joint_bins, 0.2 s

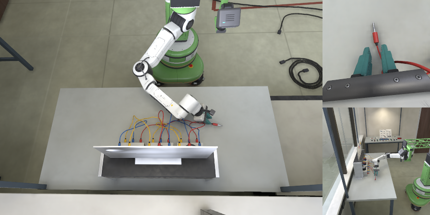R joints 45 75 -86 90 -85 65 -37, 857 140 55, 13 56 -82, 97 -23 0, 24. Torso joints 295. Base. Camera 1250 -87 1181, -39 -4 -92, 0 100 -4

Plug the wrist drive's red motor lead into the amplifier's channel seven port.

123 126 126 125 125 125 130 66 128 128 128 128
